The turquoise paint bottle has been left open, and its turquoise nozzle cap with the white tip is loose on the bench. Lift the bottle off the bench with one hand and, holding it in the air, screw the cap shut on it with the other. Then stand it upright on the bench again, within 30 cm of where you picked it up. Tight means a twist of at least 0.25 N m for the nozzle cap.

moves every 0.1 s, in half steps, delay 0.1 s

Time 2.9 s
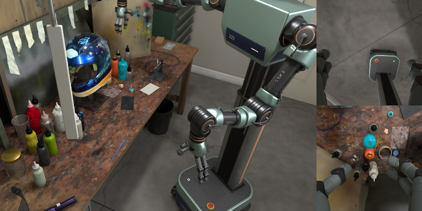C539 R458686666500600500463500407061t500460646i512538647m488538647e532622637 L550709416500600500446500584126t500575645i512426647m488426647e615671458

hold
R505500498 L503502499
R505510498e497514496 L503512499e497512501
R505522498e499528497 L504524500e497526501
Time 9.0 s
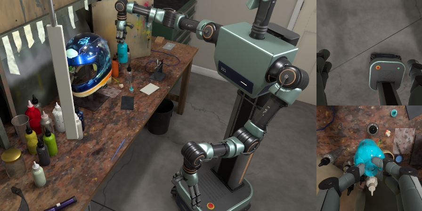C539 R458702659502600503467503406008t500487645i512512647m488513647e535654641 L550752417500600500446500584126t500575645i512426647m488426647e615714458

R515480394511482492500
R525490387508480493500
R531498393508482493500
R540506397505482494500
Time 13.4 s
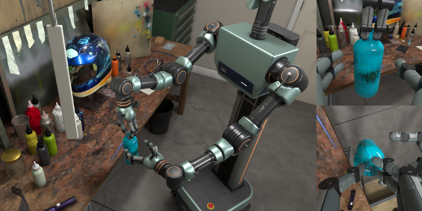C539 R487718463515598485579479442008t500487645i512512647m488513647e536676526 L497728453435515574575499566088t500553645i512448647m488448647e602702451

R504496506 L505496503
R505494507 L507494504
hold
hold
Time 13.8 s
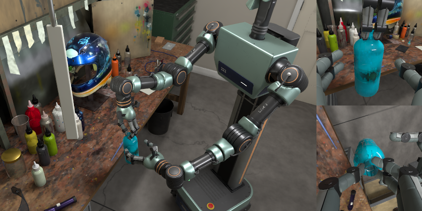C539 R487718463515598485579479442008t500487645i512512647m488513647e536676526 L497728453435515574575499566088t500553645i512448647m488448647e602703451

hold
L498498504
L496498507
L490498515501500503500
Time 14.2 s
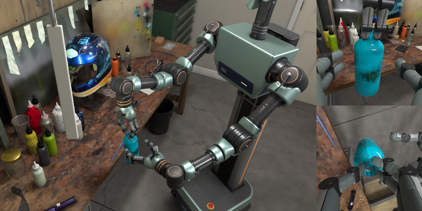C539 R487718463515598485579479442008t500487645i512512647m488513647e536676526 L497728453435515574575499566088t500553645i512448647m488448647e602702451

Rt500519491m500483492 L484500523503500504500t500493500i500503500m500503500
L476500530504498504500t500492500i500504500m500504500
L475500532504498504500t500494500i500504500m500504500
L480498526t500499500i500504500m500504500
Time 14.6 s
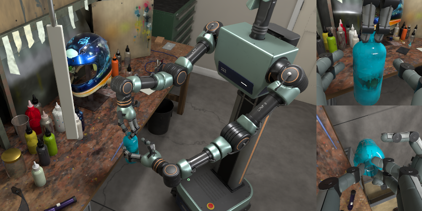C539 R487718463515598485579479442008t500487645i512512647m488512647e536676526 L493729457434512574575499567080t500547645i512450647m488450647e598700453

L486498520501500503500i500504500m500504500
L495498511t500500501i500504500m500504500
Lt500498500i500505500m500505500
Li500505500m500505500
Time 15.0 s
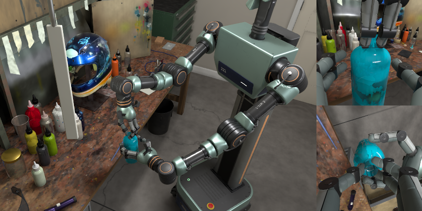C539 R487718463515598485579479442008t500487645i512512647m488512647e536676526 L489729460434510574574500567075t500547646i512454647m488454647e595698453

Lt500497500i500505500m500505500
Lt500497500i500505500m500505500
Lt500496500i500505500m500505500
Lt500496500i500505500m500505500
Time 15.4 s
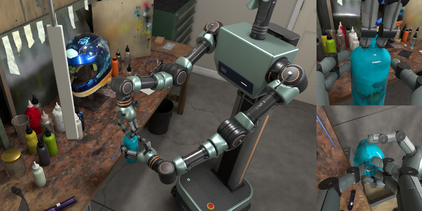C539 R487718463515598485579479442008t500487645i512512647m488512647e536676526 L489729460434510574574500567066t500544646i512460647m488460647e595698453

Lt500495500i500505500m500505500
Lt500495500i500505500m500505500
Lt500500499i500501500m500501500
Lt500490499i500507499m500507499
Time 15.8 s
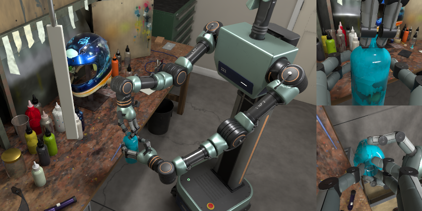C539 R487718463515598485579479442008t500487645i512512647m488512647e536676526 L489729460434510574574500567060t500540646i512464647m488464647e595698453

Lt500479496i500515497m500515497
R501498503t500514494i500488495m500487494 Lt500471493i500522495m500522495
Rt500505498i500496498m500495498
R503498504t500499500i500501500m500501500 Lt500471492i500523494m500523494
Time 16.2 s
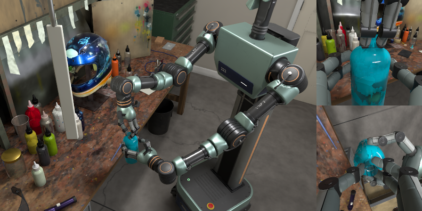C539 R487718463515598485579479442008t500487646i512512647m488513647e536676526 L489729460434510574574500567056t500538645i512465647m488465647e595698453

Rt500498500i500502500m500502500
Rt500497500i500503500m500503500
Rt500496500i500504500m500503500 Li500522495m500522495
Rt500491499i500510499m500509499
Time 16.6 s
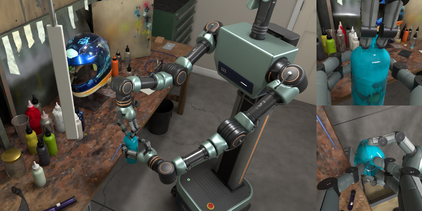C539 R487718463515598485579479442014t500484646i512515647m488516647e536676526 L489729460434510574574500567055t500537645i512466646m488466646e595698453

Rt500493499i500508499
Rt500495500i500505500m500505500
Rm500502500
Rt500495500i500505500m500504500
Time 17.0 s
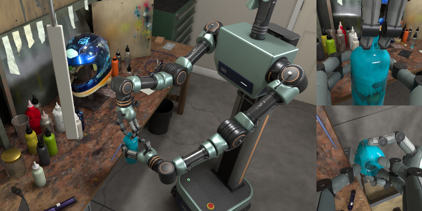C539 R487718463515598485579479442029t500477645i512523646m488523647e536676526 L489729460434510574574500567055t500537645i512466646m488466646e595698453

R503494504t500490500i500510500m500510500 L503496504
R501488503t500490500
R500474504
R498466508
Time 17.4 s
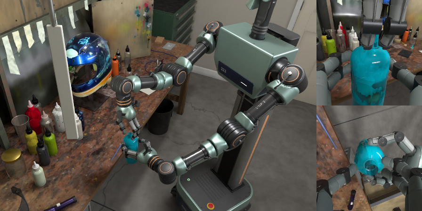C539 R487717463515598485579479442046t500468645i512531647m488531647e536676526 L489729461434510574574500567055t500537645i512466646m488466646e595697453

R494464513m500501500
R489470517499500502500
R473482531498500504500 L504496502
R459494547496500504500
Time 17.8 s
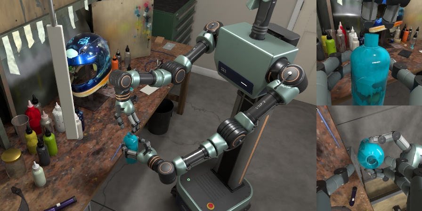C539 R484711466514598484579480442050t500466645i512533647m488533647e533674527 L489729461434510574574500567055t500537645i512466646m488466646e595697453

R445502566496500504500
R437506580495500506500
R439512590495500506500
R447518592495500506500
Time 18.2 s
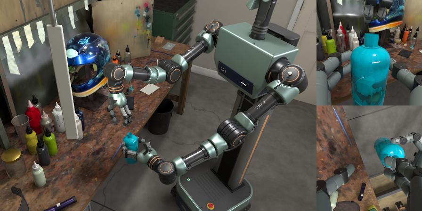C539 R472712480510598481580481443050t500466645i512533647m488533647e528679537 L489729460434510574574500567055t500537645i512466646m488466646e595697453

R456526597495500506500
R466536599496500507500
R482544598498500508500
R491548598499500506500
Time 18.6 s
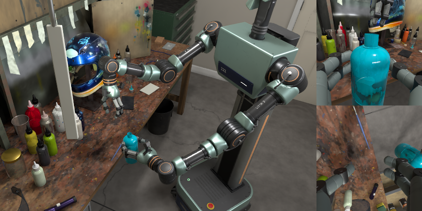C539 R463718499506597478581482444050t500466645i512533647m488533647e526689551 L489729461434510574574500567055t500537645i512466646m488466646e595697453

R502552599500500504500
R507550597500500504500
R516550597502500505500
R521548597504500504500
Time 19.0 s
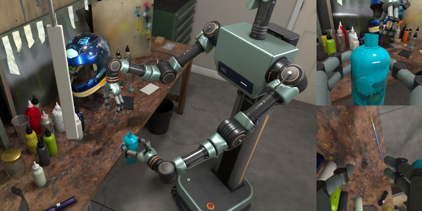C539 R463729519502597478581485444050t500466645i512533647m488533647e529701569 L489729461434510574574500567055t500537645i512466646m488466646e595697453

R524544599504500504500
R524538599506500505500
R525534602506500505500
R524530604507500504500
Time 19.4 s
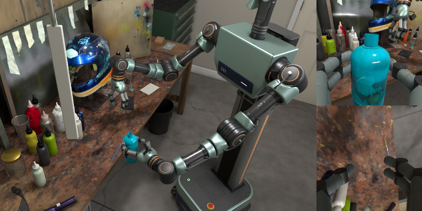C539 R467738540498598481582491443050t500466645i512533647m488533647e536707590 L489729461434510574574500567055t500537645i512466646m488466646e595697453

R523528606508498502500
R521524605508498502500
R519522606508498502500
R516520606509498500500
